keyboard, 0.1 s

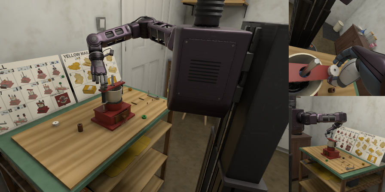R -173 304 721, 0 100 -1, 37 0 -93, 34, tips 13 16 105, 20 62 105, 5 62 105, -8 33 55, -18 33 50. Base. Camera 523, 2 43 90, 100 -5 0

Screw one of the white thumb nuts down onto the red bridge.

> w1 x1
